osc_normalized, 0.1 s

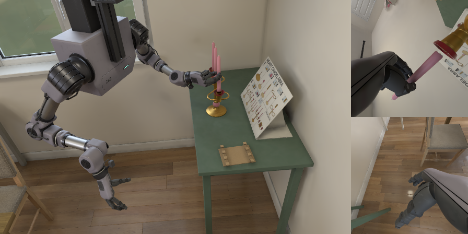R 242 -297 70, 36 55 -75, 26 -84 -48, 96, tips 15 -12 123, 26 105 124, 5 106 125, -16 106 122, -40 102 103. L 406 354 330, 74 62 27, -65 76 0, 13, tips 15 -31 124, 21 -59 125, 5 -59 125, -12 -43 56, -28 -40 50. Base. Camera 860 -766 1033, -43 65 -62, 87 48 -10

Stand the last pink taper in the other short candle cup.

[0.000, 0.000, 0.000, 0.000, 0.000, 0.000, -1.00, 0.000, 0.000, 0.000, 0.000, 0.000, 0.000, 0.000, 0.000, 0.000, 0.000, 0.000, 0.000, 0.000, 0.000, 0.000, 0.000, 0.002, -0.024, 0.000, 0.000, 0.000, 1.00, 0.000, 0.000, 0.000, 0.000, 0.000, 0.000, 0.000, 0.000, 0.000, 0.000, 0.000, 0.000, 0.000, 0.000, 0.000, 0.000, 0.000, 0.000]
